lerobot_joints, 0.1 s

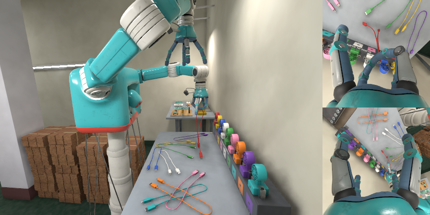R joints 104 64 -55 99 119 -115 -22, 383 -229 510, 0 0 -100, 0 100 0, 126, tips 0 -73 123, 72 0 123, 0 72 123, -72 0 123. L joints 96 28 -82 77 100 -84 40, 489 40 259, 0 0 -100, -88 47 0, 0, tips 0 9 110, 76 0 122, 0 2 112, -84 0 118. Torso joints 518. Base. Camera 318 -886 465, -6 98 -19, 100 5 -5
{"right_j1.pos": 103.9, "right_j2.pos": 63.8, "right_j3.pos": -55.5, "right_j4.pos": 99.0, "right_j5.pos": 119.2, "right_j6.pos": -115.4, "right_j7.pos": -22.0, "right_grip.pos": 100, "right_thumb_x.pos": 0.0, "right_thumb_y.pos": -72.5, "right_thumb_z.pos": 123.2, "right_index_x.pos": 72.4, "right_index_y.pos": 0.0, "right_index_z.pos": 123.3, "right_middle_x.pos": 0.0, "right_middle_y.pos": 72.4, "right_middle_z.pos": 123.3, "right_ring_x.pos": -72.4, "right_ring_y.pos": 0.0, "right_ring_z.pos": 123.3, "left_j1.pos": 96.1, "left_j2.pos": 28.0, "left_j3.pos": -82.2, "left_j4.pos": 77.4, "left_j5.pos": 99.9, "left_j6.pos": -83.9, "left_j7.pos": 39.9, "left_grip.pos": 0, "left_thumb_x.pos": 0.0, "left_thumb_y.pos": 8.9, "left_thumb_z.pos": 109.9, "left_index_x.pos": 75.7, "left_index_y.pos": 0.0, "left_index_z.pos": 121.9, "left_middle_x.pos": 0.0, "left_middle_y.pos": 2.1, "left_middle_z.pos": 111.5, "left_ring_x.pos": -83.6, "left_ring_y.pos": 0.0, "left_ring_z.pos": 118.5, "t1.pos": 517.6, "forward.pos": 0.0, "left.pos": 0.0, "turn_left.pos": 0.0}

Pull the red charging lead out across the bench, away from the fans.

{"right_j1.pos": 103.8, "right_j2.pos": 63.9, "right_j3.pos": -55.5, "right_j4.pos": 99.2, "right_j5.pos": 119.1, "right_j6.pos": -115.3, "right_j7.pos": -21.9, "right_grip.pos": 100, "right_thumb_x.pos": 0.0, "right_thumb_y.pos": -72.5, "right_thumb_z.pos": 123.2, "right_index_x.pos": 72.3, "right_index_y.pos": 0.0, "right_index_z.pos": 123.3, "right_middle_x.pos": 0.0, "right_middle_y.pos": 72.3, "right_middle_z.pos": 123.3, "right_ring_x.pos": -72.3, "right_ring_y.pos": 0.0, "right_ring_z.pos": 123.3, "left_j1.pos": 100.1, "left_j2.pos": 26.7, "left_j3.pos": -80.5, "left_j4.pos": 74.6, "left_j5.pos": 103.1, "left_j6.pos": -87.3, "left_j7.pos": 39.6, "left_grip.pos": 0, "left_thumb_x.pos": 0.0, "left_thumb_y.pos": -12.0, "left_thumb_z.pos": 88.5, "left_index_x.pos": 75.3, "left_index_y.pos": 0.0, "left_index_z.pos": 122.1, "left_middle_x.pos": 0.0, "left_middle_y.pos": 31.1, "left_middle_z.pos": 67.4, "left_ring_x.pos": -84.8, "left_ring_y.pos": 0.0, "left_ring_z.pos": 117.6, "t1.pos": 518.6, "forward.pos": -0.1, "left.pos": 0.0, "turn_left.pos": 0.0}
